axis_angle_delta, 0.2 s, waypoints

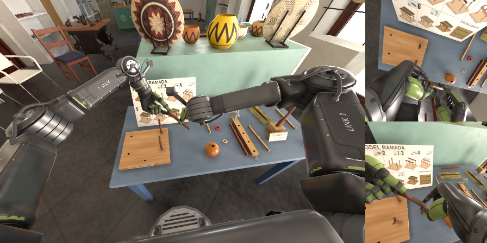R 475 -57 1010, 16 42 -89, 84 -53 -10, 4, tips 15 32 124, 16 57 126, 6 45 63, -10 42 56, -21 39 53. L 512 4 1044, -47 -74 -48, -30 -37 88, 9, tips 15 -30 124, 16 -64 125, 6 -45 63, -10 -42 56, -22 -42 51. Base. Head -8 48. Camera 103 -11 1419, 66 -9 -74, -14 -99 0

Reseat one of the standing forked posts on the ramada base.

right position: 0.0 0.0 0.0; gripper: 0.0; thumb: 0.1 0.7 -0.2; index: 0.1 -0.6 -0.2; middle: 0.0 -0.1 0.1; ring: 0.0 0.0 -0.1; little: 0.0 -0.1 0.1
left position: 0.0 0.0 0.0; gripper: 0.0; thumb: 0.1 -1.5 -0.5; index: 0.2 1.6 -0.5; middle: 0.0 0.0 0.0; ring: 0.0 -0.1 0.0; little: 0.2 0.2 0.2
base: 0.0 0.0 0.0
